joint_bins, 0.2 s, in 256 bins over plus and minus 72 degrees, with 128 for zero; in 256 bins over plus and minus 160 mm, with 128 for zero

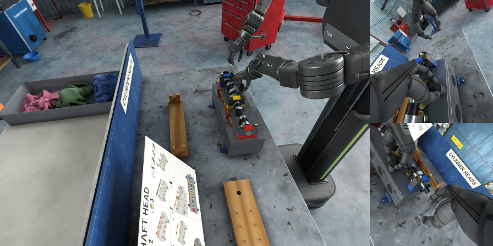R joints 87 82 -113 130 45 -40 46, 418 -270 192, 0 0 -100, 93 37 0, 29, tips 13 18 104, 20 60 105, 6 60 105, -8 34 55, -18 33 50. L joints 84 16 -113 104 48 -38 50, 432 -91 157, 0 0 -100, -49 87 0, 19, tips 12 -22 104, 22 -52 105, 9 -56 105, -8 -36 47, -18 -35 43. Torso joints 851. Base. Camera 726 669 773, 0 -68 -73, -99 9 -9

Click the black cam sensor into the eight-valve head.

128 128 128 128 128 128 128 92 128 128 128 128 128 128 128 128 128 128 128 128 128 128 128 132 129 129 132 132 126 128 66 128 129 128 128 127 128 128 127 128 128 128 128 128 128 128 128 128 128 128
